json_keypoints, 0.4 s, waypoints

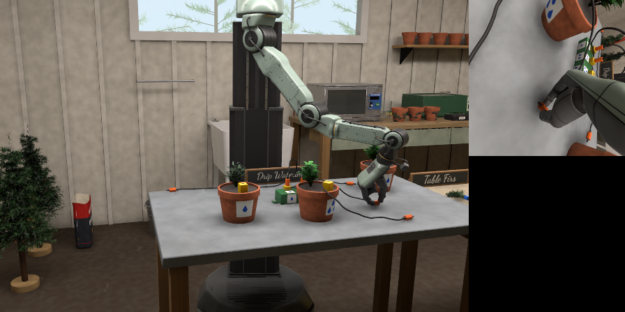R 407 436 25, -29 36 -89, -13 -93 -33, 3, tips 18 41 149, 21 72 150, 8 54 76, -14 52 67. Base. Camera 1983 -127 543, -98 1 -21, 1 100 0
{"arm": {"points": [442.1, 392.8, 131.8, 408.9, 446.1, 28.9, 406.0, 425.0, 21.4], "thumb": [18.2, 41.3, 148.6], "index": [21.2, 72.3, 149.7], "middle": [8.2, 53.7, 75.8], "ring": [-13.5, 52.1, 66.9]}, "base": [0.0, 0.0, 0.000]}

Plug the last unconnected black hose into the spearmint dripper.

{"arm": {"points": [442.0, 392.7, 131.8, 408.7, 444.9, 28.6, 406.1, 426.2, 21.9], "thumb": [20.7, 51.5, 145.7], "index": [22.3, 63.9, 147.1], "middle": [8.2, 53.2, 76.1], "ring": [-13.5, 51.3, 67.3]}, "base": [-0.1, 0.0, 0.000]}
